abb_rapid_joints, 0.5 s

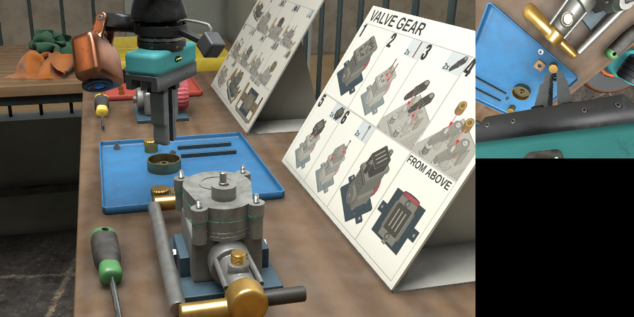R joints -27 -15 116 1 78 -119, 455 202 115, 0 1 -100, -56 -83 -1, 9. Camera 395 -604 373, 19 92 -35, 98 -20 0
MoveAbsJ [-27.0,-14.5,116.2,0.5,78.1,-119.0], vmax, fine, tool0;
g_MoveTo 9.1;

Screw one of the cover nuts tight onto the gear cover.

MoveAbsJ [-11.1,-18.1,116.5,-0.1,81.6,-147.6], vmax, fine, tool0;
g_MoveTo 0.3;
